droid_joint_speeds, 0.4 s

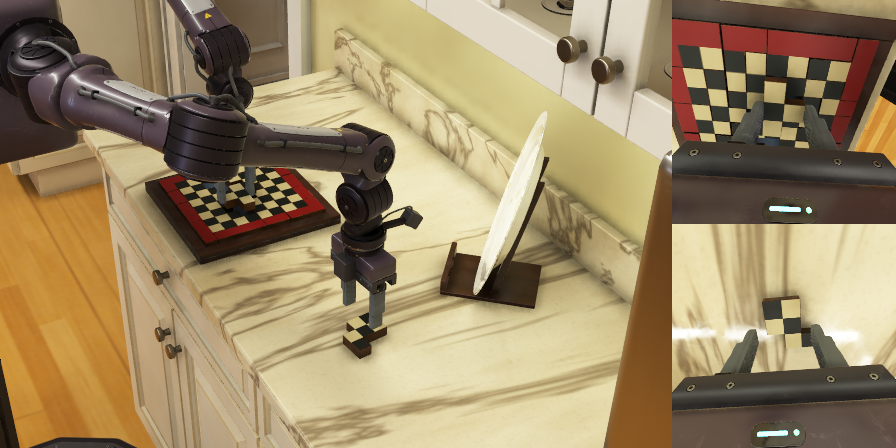R joints 101 71 -124 89 -66 4 -78, 450 -456 55, 0 0 -100, 10 -99 0, 61. L joints 97 0 -116 91 -64 6 -89, 412 -56 63, 0 0 -100, -100 0 0, 46. Torso joints 861. Base. Camera -223 -1596 1096, 40 73 -55, 88 -48 0

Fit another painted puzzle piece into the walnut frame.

[0.00, 0.00, 0.00, 0.00, 0.00, 0.00, 0.00, 0.45, -0.03, 0.00, -0.03, -0.02, 0.02, -0.02, -0.02, 0.67, 0.000, 0.000, 0.000, 0.000]
